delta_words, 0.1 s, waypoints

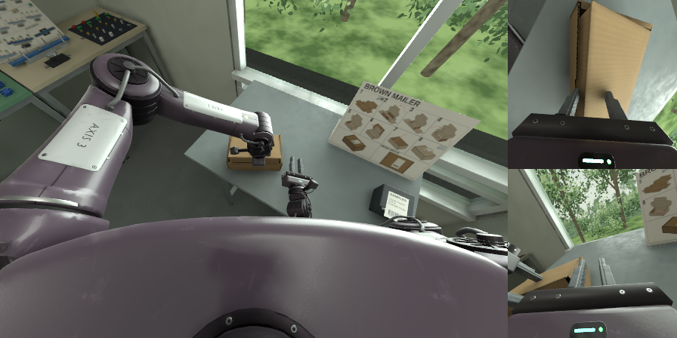R 174 614 348, 8 6 100, 95 31 -9, 24. L 18 629 383, 1 92 39, 2 -39 92, 49. Base. Head 0 63. Camera 733, 0 89 45, 100 0 0

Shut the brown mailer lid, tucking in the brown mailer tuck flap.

R right 0 tipright 1 L left 1 down 9 near 10 tipnear 13 open 21 B499500499 E500500
